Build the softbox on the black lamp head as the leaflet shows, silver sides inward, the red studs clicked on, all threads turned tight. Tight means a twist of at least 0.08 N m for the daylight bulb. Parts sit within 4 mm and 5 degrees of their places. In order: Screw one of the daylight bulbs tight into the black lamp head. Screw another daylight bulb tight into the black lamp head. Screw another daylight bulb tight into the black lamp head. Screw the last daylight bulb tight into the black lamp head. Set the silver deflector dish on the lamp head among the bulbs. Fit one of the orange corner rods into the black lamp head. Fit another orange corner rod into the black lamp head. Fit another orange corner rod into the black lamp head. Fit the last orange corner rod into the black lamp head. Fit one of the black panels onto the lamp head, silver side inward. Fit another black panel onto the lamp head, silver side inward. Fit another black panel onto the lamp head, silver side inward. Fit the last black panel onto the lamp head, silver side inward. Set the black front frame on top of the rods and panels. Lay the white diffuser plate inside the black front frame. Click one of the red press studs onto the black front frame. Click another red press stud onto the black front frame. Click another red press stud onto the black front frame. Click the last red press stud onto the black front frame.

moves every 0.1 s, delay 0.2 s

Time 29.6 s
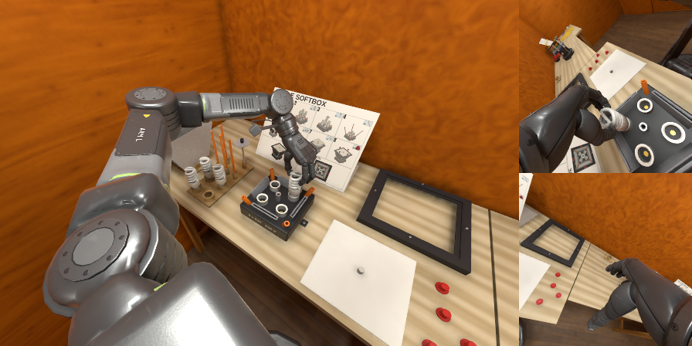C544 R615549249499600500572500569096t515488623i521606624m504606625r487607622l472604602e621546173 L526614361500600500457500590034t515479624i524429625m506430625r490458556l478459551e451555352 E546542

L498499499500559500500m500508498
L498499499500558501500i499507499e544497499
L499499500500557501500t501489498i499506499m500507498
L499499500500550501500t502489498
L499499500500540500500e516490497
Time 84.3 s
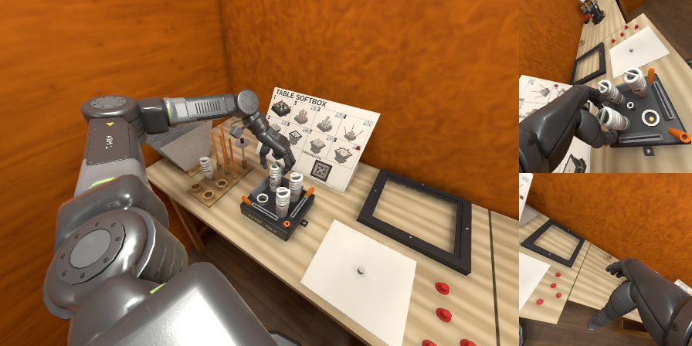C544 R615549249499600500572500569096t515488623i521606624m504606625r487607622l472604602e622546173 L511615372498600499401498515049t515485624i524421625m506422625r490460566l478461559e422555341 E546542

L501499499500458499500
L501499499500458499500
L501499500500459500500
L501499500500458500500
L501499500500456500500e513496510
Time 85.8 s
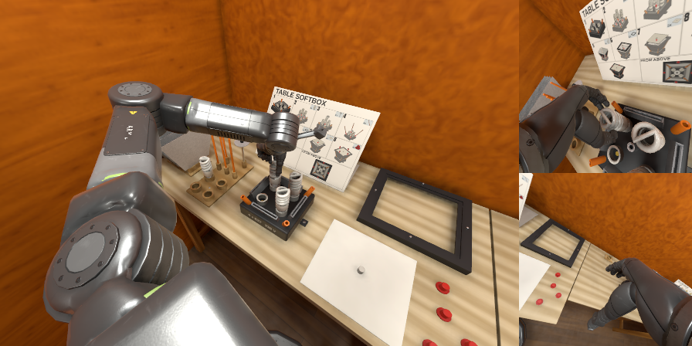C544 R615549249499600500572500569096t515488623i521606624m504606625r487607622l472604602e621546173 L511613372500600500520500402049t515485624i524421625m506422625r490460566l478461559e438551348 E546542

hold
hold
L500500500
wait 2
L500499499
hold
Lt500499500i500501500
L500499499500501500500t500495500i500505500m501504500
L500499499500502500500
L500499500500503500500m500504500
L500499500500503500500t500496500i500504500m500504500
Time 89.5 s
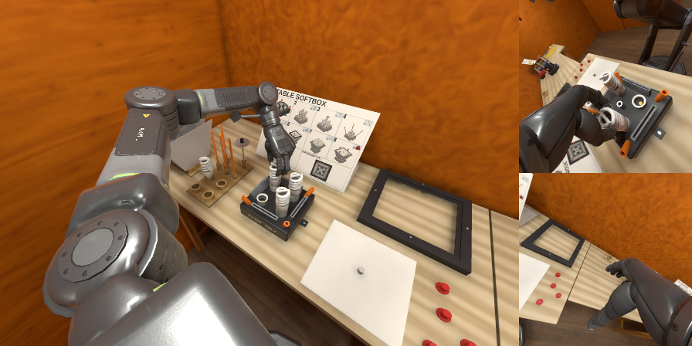C544 R615549249500600500572500569096t515488623i521606624m504606625r487607622l472604602e621546172 L511615372500600500480500598034t514479624i524429625m507430625r490458556l478458551e450554352 E546542

L498499499501559500500
L498499499501556501500e525492500
L498499499500549501500
L498499500500536501500
L499499500500519500500
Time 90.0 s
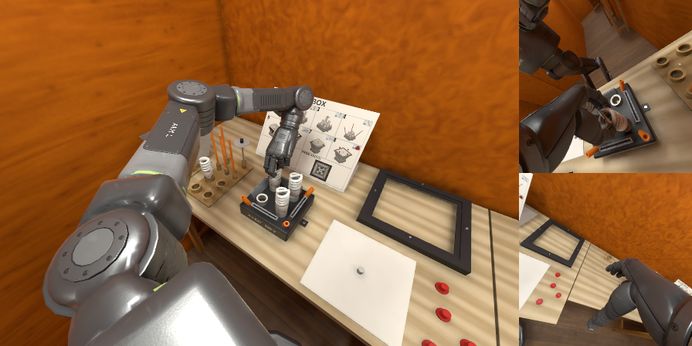C544 R615549249499600500572501569096t515488623i521606624m504606625r487607622l472604602e621546173 L511615372500600500569500572034t515479624i524430625m506430625r490457555l478458550e465551353 E546542

hold
L499499500500501500500
hold
Lt501485497i499506499m500506498
L499499499500501500500t500494499i499503499m500503499
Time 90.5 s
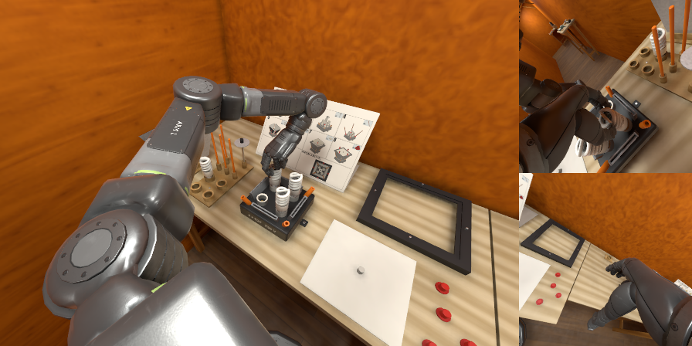C544 R615549249499600500572500569096t515488623i521606624m504606625r487607622l472604602e621546173 L511615372500600500581500559034t515479624i524430625m506430625r490457555l478458550e467551353 E546542

L498499499500502500500t500501500i500499500m500499500
L498499499500503500500t500501500
L499499500500503500500t500501500i500498500m500498500
L499499499500503500500t500502500i500497500m500498500
Lt500504500i500495500m500495500r500500501
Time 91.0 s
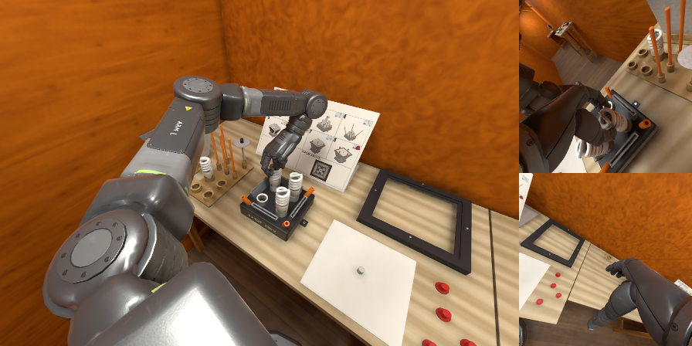C544 R615549249499600500572501569096t515488623i521606624m504606625r487607622l472604602e621546173 L511615372500600500583500556038t515482625i524428625m505428625r490457555l478458550e467551353 E546542

L499499499500490500500t500505500i500495500m500493500r500501502l500501501
L500499499500474500500t500503500i500496500r500502506l501502505e498500500
L500499499500456500500t500501500m501497500r500501504l500502504
L500499500500445500500r500501506l501501506
L499499500500440499500r500501505e470506499
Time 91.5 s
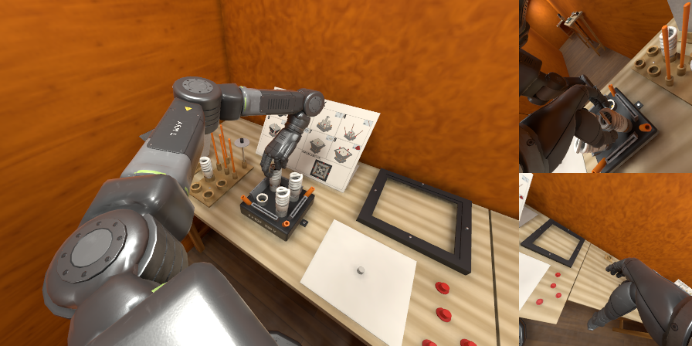C544 R615549249499600500572501569096t515488623i521606624m504606625r487607622l472604602e621546173 L511615372500600500562500578049t515486625i524422625m506421625r490459560l478460554e465551353 E546542

L499499499500440499500r500501505l501500504
L499498499500439500500r500500502l500500502
L500499499500438500500r500500501e449502491
L500498499500438499500
L500498499501439499500
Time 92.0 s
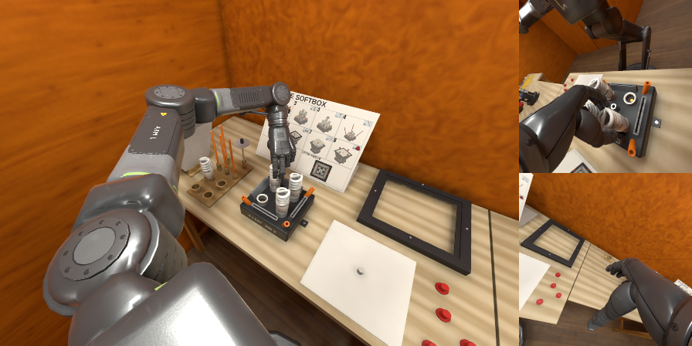C544 R615549249499600500572500569096t515488623i521606624m504606625r487607622l472604602e622546172 L511615372499600500463500593049t515486625i524422625m506421625r490460565l479461559e447554351 E546542

L500498499501441499500
L500498499501443499500e453500479
L500499499500447499500
L501498498500453499500
L501499498500457499500
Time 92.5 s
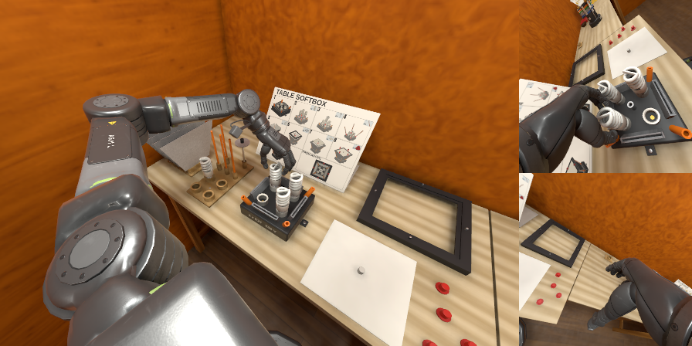C544 R615549249500600500572500569096t515488623i521606624m504606625r487607622l472604602e622547173 L511615373499600500401499512049t515486625i524422625m506421625r490460566l478461559e423555342 E546542

L501498499500460499500
L501499500500460500500
L501499500500460500500
L501499500500458500500
L500499500500456500500
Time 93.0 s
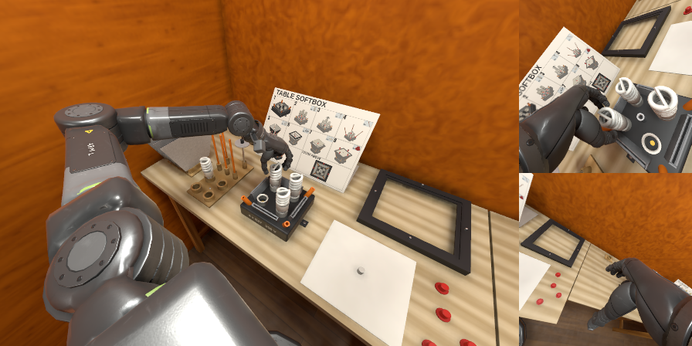C544 R615549249500600500572500569096t515488623i521606624m504606625r487607622l472604602e622547173 L511615372500600500416500445049t515486625i524422625m506421625r490460566l478461559e416556337 E546542

L501499500500454500500
L500499500500449500500e529492519
L501499501501444500500
L500498501501446501500
L500499500500453501500e544492519
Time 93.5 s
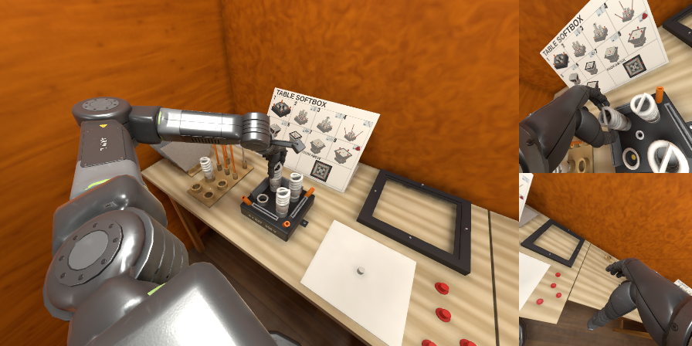C544 R615549249500600500572500569096t515488623i521606624m504606625r487607622l472604602e622547173 L511615372501600500477500403049t515486625i524422625m506421625r490460566l478461559e427554344 E546542

L500499500500470501500
L500499500
hold
hold
hold
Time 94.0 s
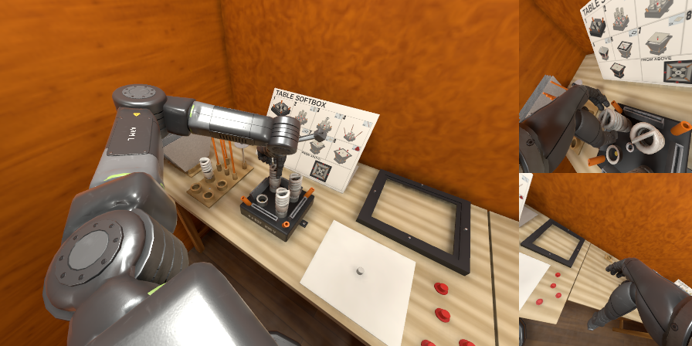C544 R615550249499600500572500569096t515488623i521606624m504606625r487607622l472604602e621547172 L511615373500600500521500402049t515486625i524422625m506421625r490460566l478461559e439552349 E546542

L500499499500501500500t500495500i500504500m500504500
L500499499500502500500i500505500m500505500
L500499500500503500500t500495500
L500499500500504500500t500495500i500504500m500505500
L500499500500504500500i500504500m500505500
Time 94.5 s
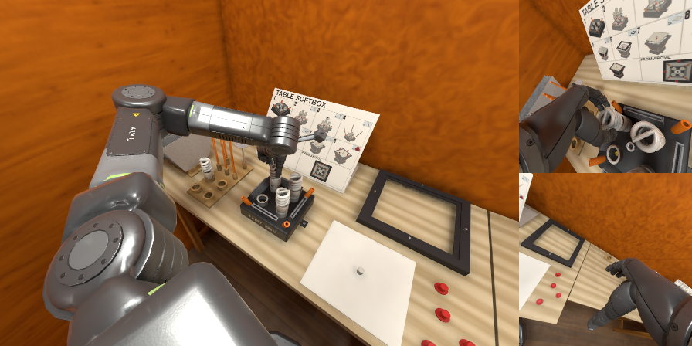C544 R615550249499600500572500569096t515488623i521606624m504606625r487607622l472604602e622547172 L511615373500600500519500402040t515482625i524426625m506426625r490460566l478461559e438552349 E546542

L500499499500503500500t500500499
L500500499500503500500i500501500m500500501
L500500499500505500500t500492499i499501500m500502499
L500500499500517500500t501485498i499504499m500505498r500500497l501500498
L499499499500531500500t501480496i499507498m500508497
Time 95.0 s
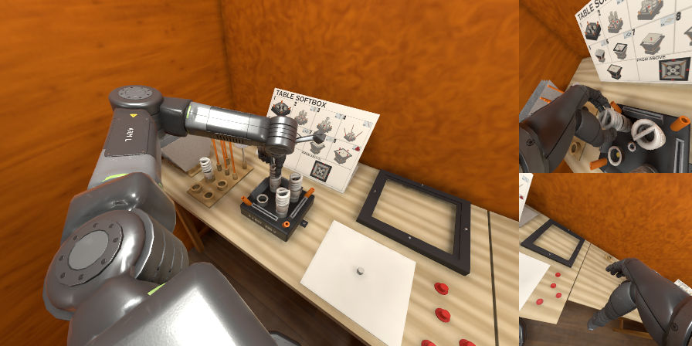C544 R615550249499600500572500569096t515488623i521606624m504606625r487607622l472604602e622547172 L511615372500600500510500401036t515480624i524428625m506429625r490460566l478461559e436553348 E546542

L499499500500545500500t501482496i499508498l501500497
L500499500500552500500m500509497r500500497
L500499500500552499500l500500498
L500499499500548499500r500500497l500500498
L500499499500545499500
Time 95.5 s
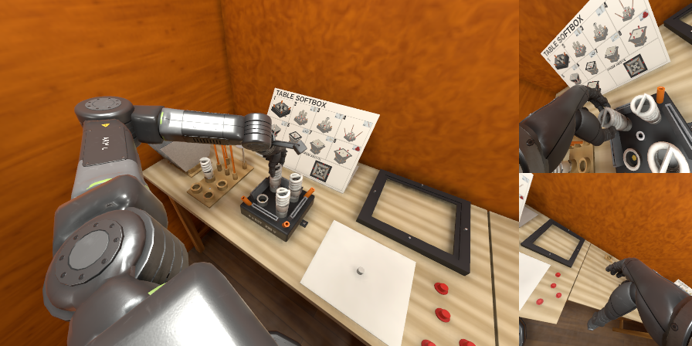C544 R615550249499600500572500569096t515488623i521606624m504606625r487607622l472604602e622547173 L512616372499600500444499417034t515478624i523429625m507429625r490460561l479461556e421556340 E546542

L500499499500543500500r500500497l500499498
L500499499499541500500
L500499499499541500500r500499498l500499498
L500499499500542500500
L500499499500543499500
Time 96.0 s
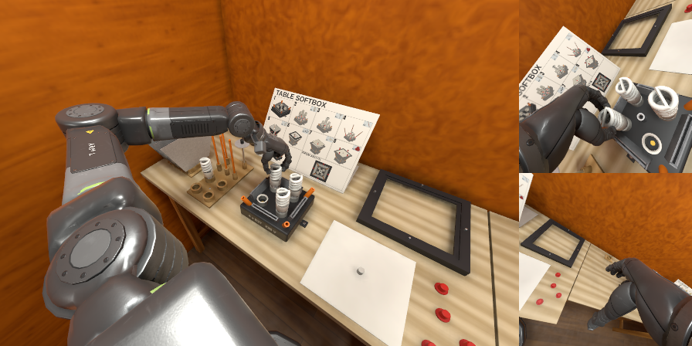C544 R615550249499600500572500569096t515488623i521606624m504606625r487607622l472604602e622547172 L511616372499600500401499483034t515478624i523428625m507429625r491459558l479459552e418557338 E546542

L500499498500546499500r499499499l500499499
L500499498500551500500e534493520
L500499498500556500500
L500499499500559500500m499510497r500499499
L500499498500559500500e553498519
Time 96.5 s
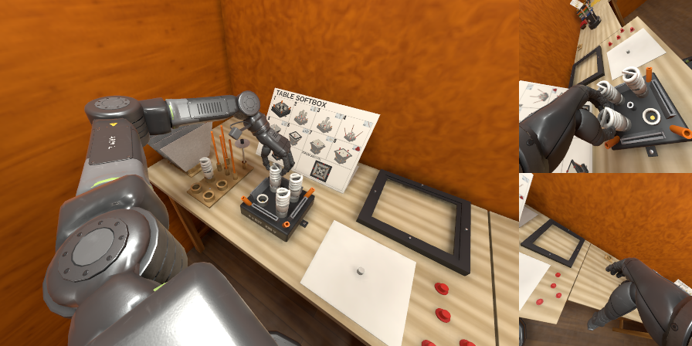C544 R615550249500600500572500569096t515488623i521606624m504606625r487607622l472604602e622547172 L511616372500600500423500564034t514478624i523429625m507429625r490458557l478458551e431555346 E546542

L499499498500559500500
L499499498501559500500e551496511
L499499498501559501500
L499499498501560501500
L498499498500560501500e535495502
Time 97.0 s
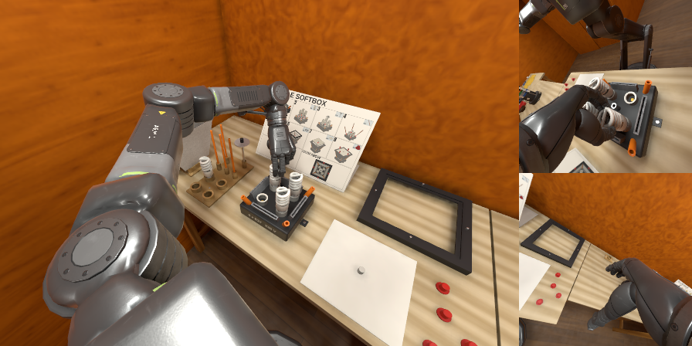C544 R615549249500600500572500569096t515488623i521606624m504606625r487607622l472604602e621546172 L511615372501600500503500600034t515478624i523429625m506429625r490458556l478458551e456553352 E546542

L498499499500556501500
L498499499501547501500
L498499499501533500500t498482497i500508499m501507498r500499499
L498499500500517500500
L498499500t494482496
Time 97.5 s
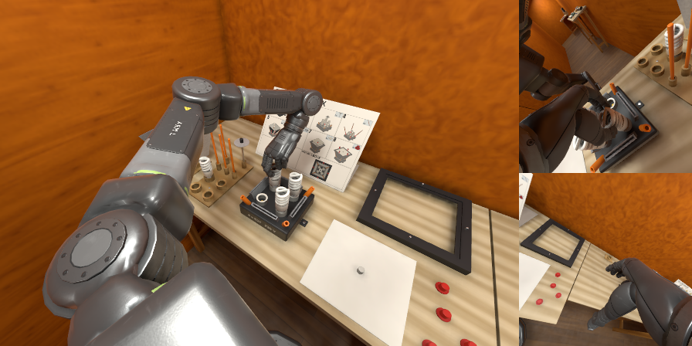C544 R615549249499600500572500569096t515488623i521606624m504606625r487607622l472604602e621546173 L511615372501600500579500561034t519479625i523429625m505431625r490457556l478458551e466551353 E546542

hold
hold
Lt492482495
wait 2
L499499499500500500500t496491498i500503499m500504499
L499499499500499500500t501500500i500499500m500501500
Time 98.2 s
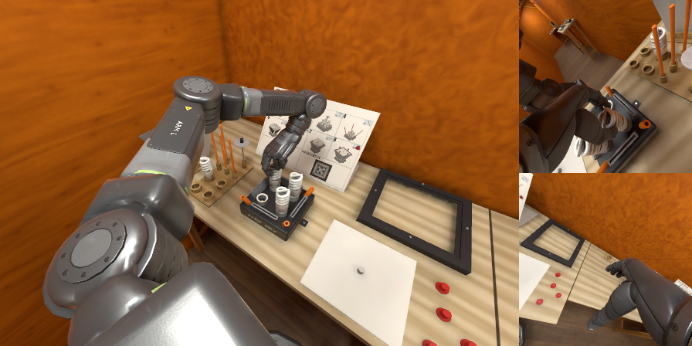C544 R615549249499600500572501569096t515488623i521606624m504606625r487607622l472604602e621546173 L511615372500600500580500560034t518479625i524430625m506430625r490457556l478458551e466551353 E546542

Lt501501500m500499500
Lt500501500i500498500m500498500
Lt500501500i500497500m500497500
Lt500502500i500497500m500497500
Lt498506500i500494500m500493500r500502504l500502502
Lt497505500i500495500l501502503
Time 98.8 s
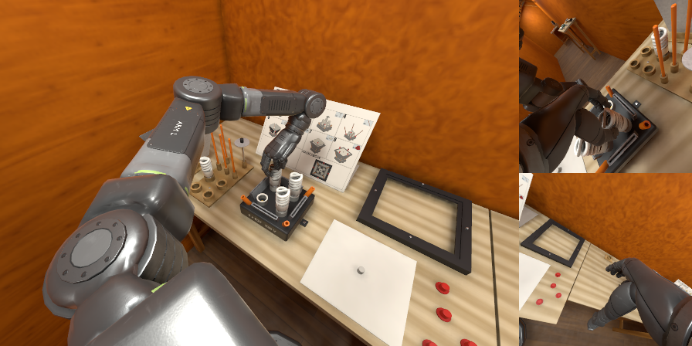C544 R615549249499600500572500569096t515488623i521606624m504606625r487607622l472604602e621546173 L511615372500600500579500561042t519483625i524426625m506426625r490457556l478458551e466551353 E546542

Lt497502500i500496500r500502507l501502506
Ll500500504
Lr500501504l500500502
Lr500500502l500500502
Lt499500500r500500502
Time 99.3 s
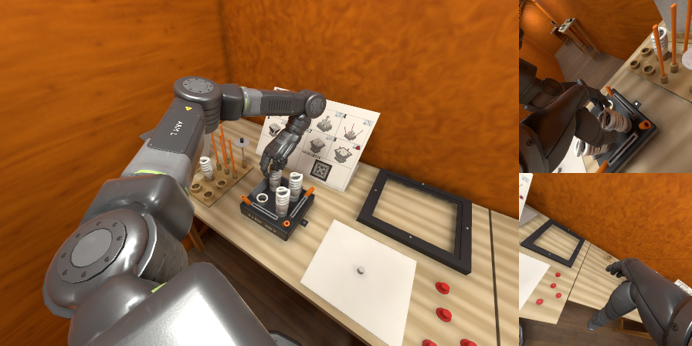C544 R615549249499600500572501569096t515488623i521606624m504606625r487607622l472604602e621546173 L511615372500600500580500561050t516486625i524421625m506421625r490460563l478460557e466551353 E546542

L499498499r500500502
Ll500500502
hold
L499499499
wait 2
L499489499t500502500i500498500m501497500e501493500
L499480499500499500500e499488499
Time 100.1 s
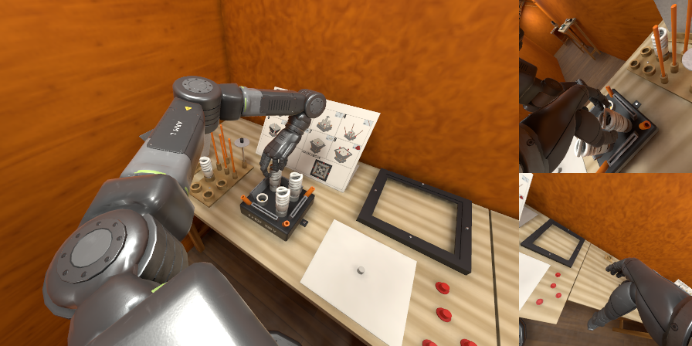C544 R615549249499600500572500569096t515488623i521606624m504606625r487607622l472604602e621546173 L511615372500600500580500561050t515486625i524421625m506421625r490460566l478461560e466551353 E546542

L499475499500495500500i500498500e499485499
L499477499500488500500e498488500
L498480500500474500500e495492498
L497483500501460500500e485497499
L493483501500450500500e475500499
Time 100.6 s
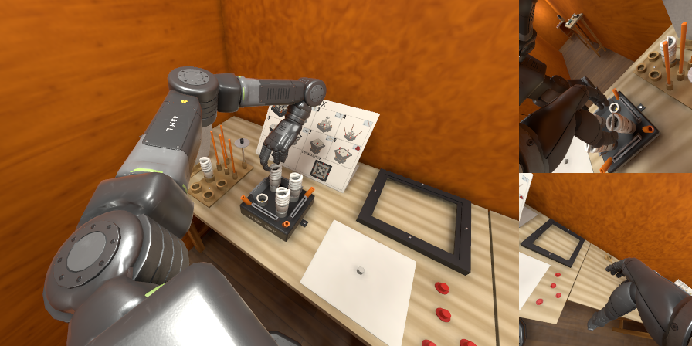C544 R615549249499600500572500569096t515488623i521606624m504606625r487607622l472604602e621547173 L511606372500600500568500573054t515488625i524419625m507418625r490460566l478461560e465546353 E546542

L489481501500445500500e463500497
L483479502500443500500e453497494
L477479503500443500500
L467477505500443500500
L460476506500444499500
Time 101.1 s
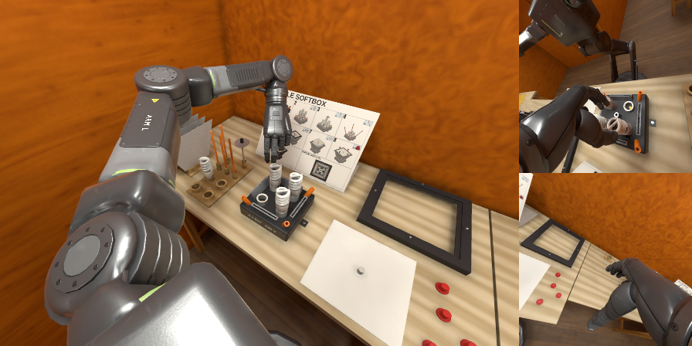C544 R615549249499600500572500569096t515488623i521606624m504606625r487607622l472604602e621546172 L503595373500600500472499596054t515488625i524419625m507418625r490460566l478461560e446545350 E546542

L454477508500444500500
L453478510500443500500
L453480512499443500500
L455483514499443500500
L457489516500443500500e465531465
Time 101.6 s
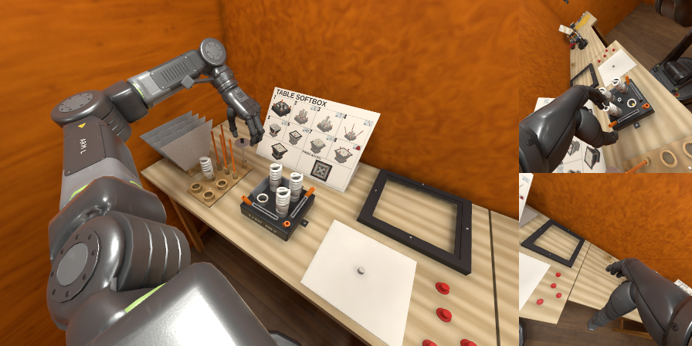C544 R615549249499600500572500569096t515488623i521606624m504606625r487607622l472604602e622546173 L483586378500600500408500540054t515488625i524419625m507418625r490460566l478461560e414555335 E546542

L460494516500443500500e471531467
L463500516500443500500e478527471
L465504516499442501500e482519474
L467508517500442501500e486513478
L469513517500443500500e490509483
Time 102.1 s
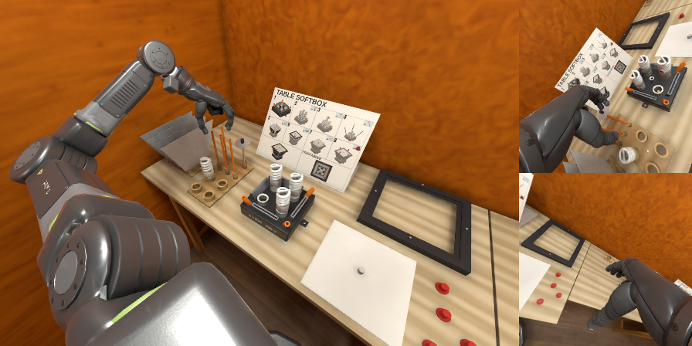C544 R615549249500600500572500569096t515488623i521606624m504606625r487607622l472604602e622546173 L463584386500600500416500446054t515488625i524419625m507418625r490460566l478461560e400568319 E546542

L472525516500444500500e491505485
L474539514500446501500e493503488
L481550511500456501500e496500493
L487556507500467501500e498498497
L494553503500478501500e499499499
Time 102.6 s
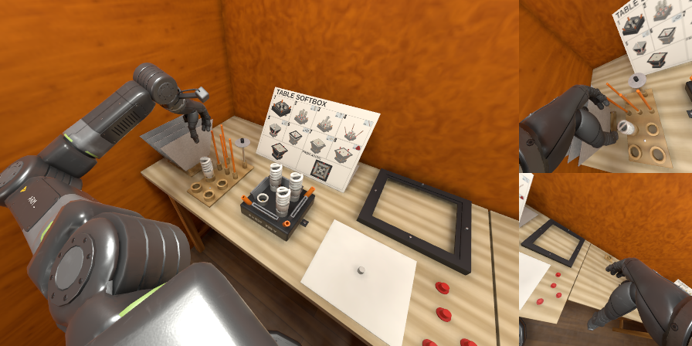C544 R615549249500600500572500569096t515488623i521606624m504606625r487607622l472604602e622546173 L448599394501600500492500400054t515488625i524419625m507418625r490460566l478461560e396571312 E546542

L498544501500487501500e500498501
L501535500500494500500e501498502
L501529500e500501500
L501522500
L501517500
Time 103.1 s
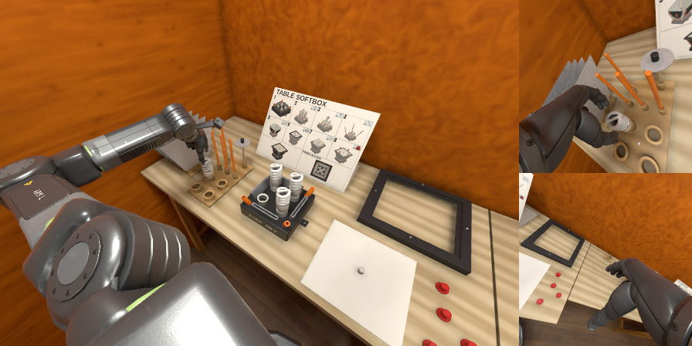C544 R615549249500600500572500569096t515488623i521606624m504606625r487607622l472604602e622546173 L446620395500600500514500401054t515488625i524419625m507418625r490460566l478461560e396570312 E546542

L501510499
hold
hold
hold
L501499500
hold
